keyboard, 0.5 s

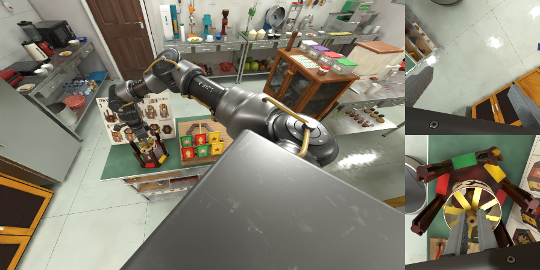R -308 589 436, 0 100 0, -52 0 86, 14. L -595 244 -105, 0 100 0, -65 0 -76, 110. Base. Head -49 51. Camera 743, 0 78 63, 100 0 0

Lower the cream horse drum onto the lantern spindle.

R> f12 x14
